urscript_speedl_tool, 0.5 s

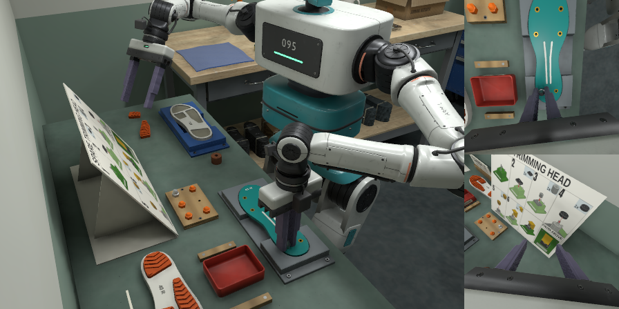R -277 509 1046, -30 82 -49, -85 0 52, 76. L 112 659 641, 0 100 0, 84 0 54, 16. Base. Camera 702, -1 55 83, 100 1 0

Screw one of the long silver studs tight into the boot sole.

speedl(in_tool([0.000, 0.000, 0.000, 0.00, 0.00, 0.00]), a=5) # right
rq_move(103) # right
speedl(in_tool([-0.002, -0.001, -0.002, 0.00, 0.00, 2.22]), a=5) # left
rq_move(255) # left
set_base([0.000, 0.000, 0.000])
